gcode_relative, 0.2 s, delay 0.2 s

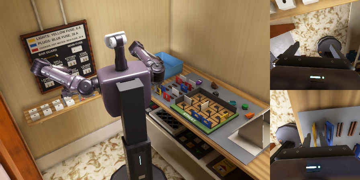R 466 -379 52, 0 0 -100, 28 -96 0, 29. L 443 352 150, 0 0 -100, 0 -100 0, 110. Base. Camera -1098 226 1189, 80 -20 -56, -30 -95 -8

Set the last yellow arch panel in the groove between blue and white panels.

T1 G91 G1 X0.0 Y0.0 Z0.0 A0.0 B0.0 C0.0 S0.3
